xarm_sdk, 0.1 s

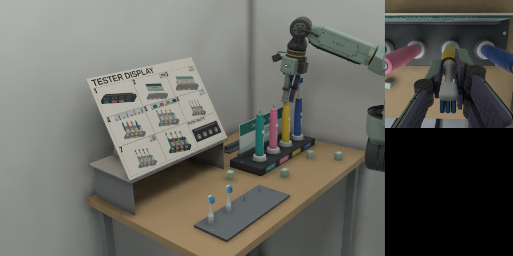R 662 -224 1066, 17 2 -99, 0 -100 -2, 14. Base. Camera -83 1053 1442, 66 -69 -31, -73 -68 -4
arm.set_servo_cartesian([661.7, -224.1, 1065.8, -178.6, -9.7, -0.4])
arm.set_gripper_position(97)
base.move(0.0, 0.0, 0.0)

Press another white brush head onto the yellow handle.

arm.set_servo_cartesian([661.3, -224.5, 1067.5, -178.6, -9.8, -0.4])
arm.set_gripper_position(0)
